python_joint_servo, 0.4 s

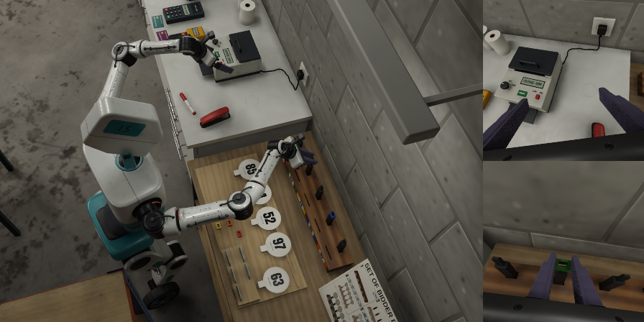R joints 99 23 -106 59 65 -57 -118, 775 -234 176, 69 -17 -71, -24 -97 0, 27. L joints 113 47 -82 88 76 -90 -132, 618 292 361, 61 9 -79, 14 -99 0, 128. Torso joints 343. Base. Camera -86 -936 2058, 27 39 -88, 86 -51 4
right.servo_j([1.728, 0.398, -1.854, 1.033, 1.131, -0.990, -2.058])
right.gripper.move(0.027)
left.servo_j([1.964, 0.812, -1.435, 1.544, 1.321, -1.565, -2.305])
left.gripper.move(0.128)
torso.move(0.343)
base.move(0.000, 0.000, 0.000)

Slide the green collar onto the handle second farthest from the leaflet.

right.servo_j([1.704, 0.398, -1.860, 1.035, 1.107, -0.971, -2.034])
right.gripper.move(0.000)
